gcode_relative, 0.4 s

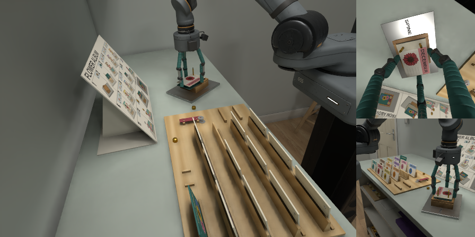R 446 -328 55, -1 1 -100, -92 39 1, 87. Camera 606 514 461, -9 -81 -58, -98 17 -9

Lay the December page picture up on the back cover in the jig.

G91 G1 X-0.1 Y-0.1 Z-1.5 A-0.3 B0.0 C0.4 S98.3
